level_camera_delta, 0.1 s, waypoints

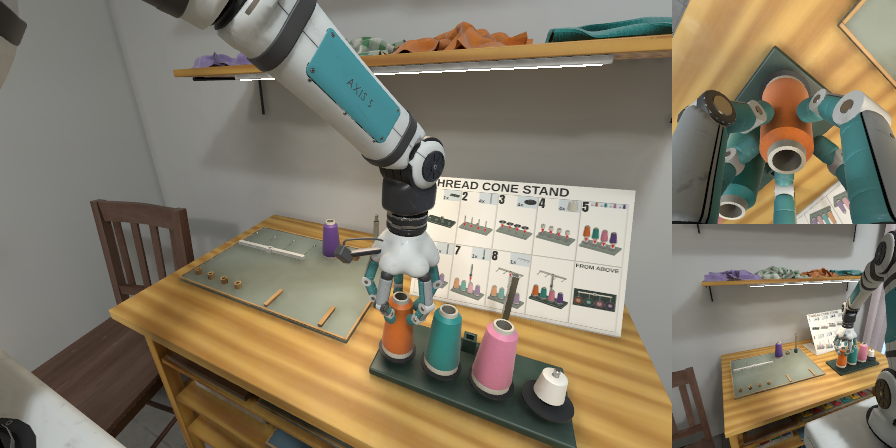R 98 354 420, -1 100 0, 67 0 74, 45, tips 0 -27 147, 28 -8 147, 19 26 147, -18 26 146, -27 -8 147. Base. Camera 490, -1 42 91, 100 3 0

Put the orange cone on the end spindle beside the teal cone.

R500479500500500499515t500490500i508497500m505506500r495507501l491497500 B500500500
